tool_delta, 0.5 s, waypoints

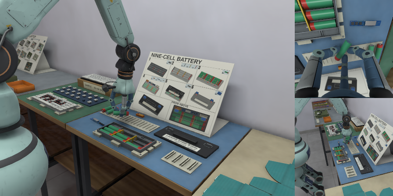R -103 385 893, -13 99 4, -23 -7 97, 19, tips 0 -19 147, 13 10 146, -13 10 147. Base. Camera 442, 1 34 94, 100 -2 0

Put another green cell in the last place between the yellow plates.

R489386494508506595485t500508497i497496498m505494497
